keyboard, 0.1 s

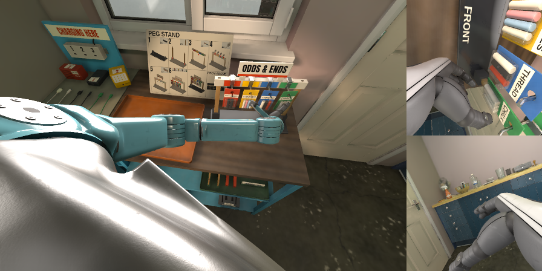R 500 502 -233, 45 34 83, 89 -25 -38, 96, tips 15 -12 123, 21 106 124, 4 106 125. L 306 457 425, 70 -5 71, 1 -100 -8, 40, tips 15 -9 124, 15 -85 126, 6 -43 74. Base. Head 38 55. Camera 602, 0 82 57, 100 0 0

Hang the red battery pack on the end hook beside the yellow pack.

L> d1 w3
